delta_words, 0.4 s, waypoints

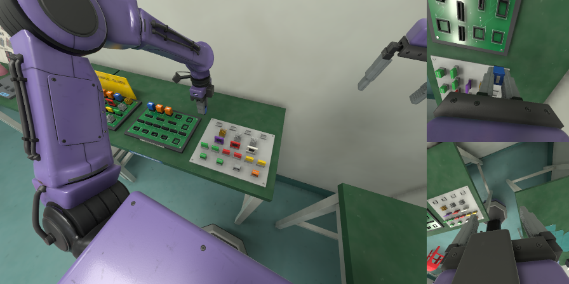R 405 221 304, 0 100 0, 89 0 -46, 94. L -44 451 490, 0 100 0, 35 0 94, 21. Camera 541, 0 82 58, 100 0 0

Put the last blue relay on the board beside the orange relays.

R right 0 L left 107 down 8 away 27 tipaway 0 close 21
